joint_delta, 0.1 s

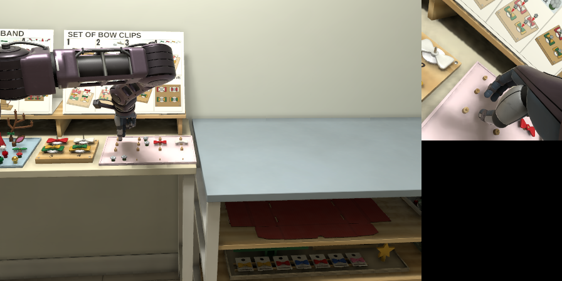R joints 93 51 -121 106 55 -32 54, 512 -152 56, -4 6 -100, 91 42 -2, 20, tips 13 23 104, 20 54 105, 5 57 105, -8 34 55, -18 33 50. Torso joints 611. Base. Camera -618 -817 578, 88 28 -38, 31 -95 3

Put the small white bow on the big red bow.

R513507472401642564318495t500502500i500500500m500499500r500500500l500500500 T501 B500500500
